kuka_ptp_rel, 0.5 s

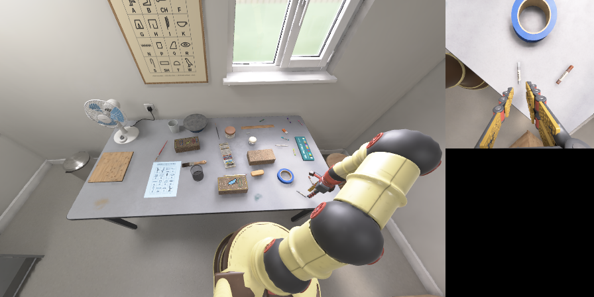R joints 50 22 41 93 1 24 83, 360 -390 75, 1 1 -100, 71 -70 0, 30. Torso joints 249. Base. Head -3 53. Camera 50 182 993, 60 -3 -80, -5 -100 0

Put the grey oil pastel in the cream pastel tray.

PTP_REL {A1 -4.19, A2 3.74, A3 1.43, A4 -1.87, A5 -1.80, A6 -3.20, A7 5.81}
